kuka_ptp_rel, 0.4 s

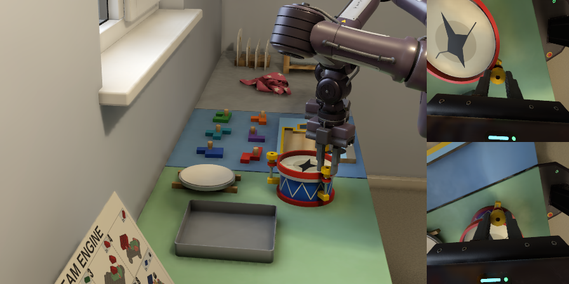R joints 114 38 -128 123 -62 4 -99, 383 -160 115, 0 0 -100, -100 3 0, 27. L joints 103 11 -111 115 -68 4 88, 340 -2 116, 0 0 -100, -97 26 0, 27. Torso joints 685. Base. Camera 56 1448 745, 35 -86 -36, -92 -38 1

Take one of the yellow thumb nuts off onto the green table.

R: PTP_REL {A1 2.89, A2 -2.36, A3 -3.90, A4 0.28, A5 3.48, A6 0.90, A7 -45.21}
R: GRIP(0.0)
L: PTP_REL {A1 -1.44, A2 0.04, A3 0.84, A4 -0.54, A5 -1.25, A6 -0.75, A7 41.34}
L: GRIP(0.0)
SET_torso({t1 2.0})
